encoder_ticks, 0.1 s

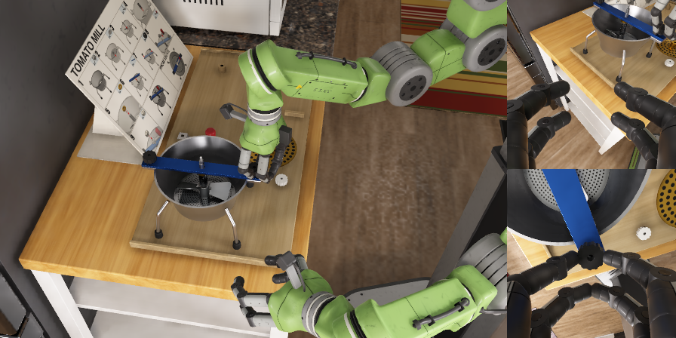R joints -14 -17 84 51 72 -161 -145, 476 -97 177, 0 1 -100, -63 -78 0, 22, tips 18 -19 146, 18 19 146, -18 5 141, -18 -6 141. L joints 23 -13 56 76 103 -128 73, 535 168 222, 38 -72 -58, -88 -47 0, 44, tips 18 30 146, 18 -30 146, -18 -30 146, -18 30 146. Torso joints 837. Base. Camera 629 595 1003, -12 -64 -76, -98 19 0
1888,1849,3008,2623,2867,215,396,22,18,-19,146,18,19,146,-18,5,141,-18,-6,141,2309,1899,2684,2917,3215,587,2874,44,18,30,146,18,-30,146,-18,-30,146,-18,30,146,837,0,0,2048

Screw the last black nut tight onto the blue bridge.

1888,1854,3009,2617,2864,218,405,7,18,-9,143,18,7,142,-18,5,142,-18,-6,142,2309,1900,2683,2917,3214,587,2874,45,18,31,146,18,-30,147,-18,-30,147,-18,30,147,837,0,0,2048
